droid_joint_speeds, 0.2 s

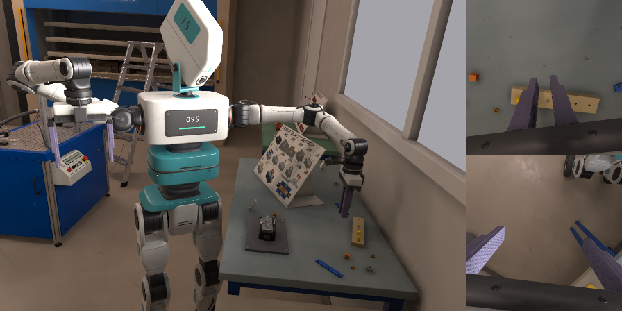R joints 17 118 11 121 -52 99 -148, 284 -370 326, 0 0 -100, 0 100 0, 128. L joints 100 69 -109 81 -84 81 -110, 473 487 91, 0 -1 -100, -87 50 0, 20. Torso joints 405. Base. Camera 1260 -378 678, -84 42 -33, 43 90 6

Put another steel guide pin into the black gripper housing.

[0.00, 0.01, 0.01, -0.01, 0.01, 0.01, 0.00, 0.00, -0.27, -0.15, -0.05, -1.04, 0.22, -0.21, -0.90, 0.85, -0.005, 0.000, 0.000, 0.00]
